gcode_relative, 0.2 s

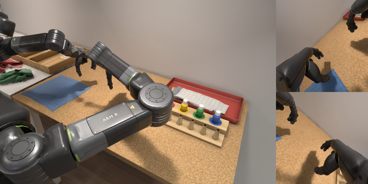R 577 -71 913, 9 1 -100, 99 11 9, 69, tips 15 5 124, 24 88 125, 6 88 125, -10 40 66, -21 39 60. L 580 121 912, 10 -2 -100, -99 12 -10, 69, tips 15 -5 124, 24 -88 125, 6 -89 125, -10 -40 66, -22 -39 60. Base. Camera -25 -560 1380, 71 43 -56, 54 -84 3

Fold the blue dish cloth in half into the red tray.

T1 G91 G1 X-18.5 Y35.8 Z-1.5 A0.0 B-0.1 C-0.3 S68.7
T2 G91 G1 X-19.5 Y36.5 Z-1.4 A0.2 B-0.2 C0.2 S68.7
